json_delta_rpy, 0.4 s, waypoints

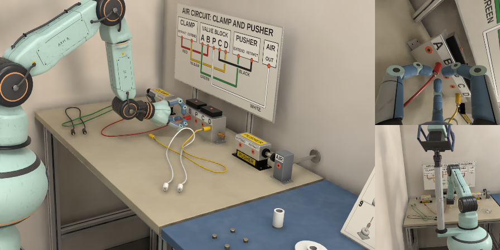R 627 83 54, 95 -1 -30, 15 -87 48, 22, tips 0 -20 133, 16 8 131, -16 10 133. Base. Camera -369 -1398 671, 53 78 -34, 83 -55 4

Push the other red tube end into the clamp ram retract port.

{"arm": {"position": {"x": -25.4, "y": 9.7, "z": 32.2}, "rotation": {"roll": -1.3, "pitch": 9.6, "yaw": 0.4}, "grip": 0.19, "thumb": {"thumb_x": 0.0, "thumb_y": -2.0, "thumb_z": 0.1}, "index": {"index_x": 3.4, "index_y": 2.3, "index_z": 1.2}, "middle": {"middle_x": -2.3, "middle_y": 1.2, "middle_z": -1.0}}, "base": {"forward": -0.5, "left": -0.3, "turn_left": 0.0}}
